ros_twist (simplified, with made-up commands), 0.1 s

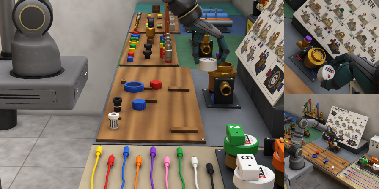R 526 -63 949, -1 0 -100, 100 1 -1, 41, tips 13 11 105, 20 64 105, 5 64 105. Base. Camera 389 -1261 1264, -3 95 -32, 100 3 0

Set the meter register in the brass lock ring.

twist: {linear: {x: 0.078, y: 0.107, z: 0.024}, angular: {x: 0.00, y: 0.00, z: -0.65}}
gripper: {position: 0.026}
thumb: {thumb_x: 0.000, thumb_y: 0.000, thumb_z: 0.000}
index: {index_x: 0.000, index_y: 0.000, index_z: 0.000}
middle: {middle_x: 0.000, middle_y: 0.000, middle_z: 0.000}
cmd_vel: {linear: {x: 0.000, y: 0.000}, angular: {z: 0.00}}
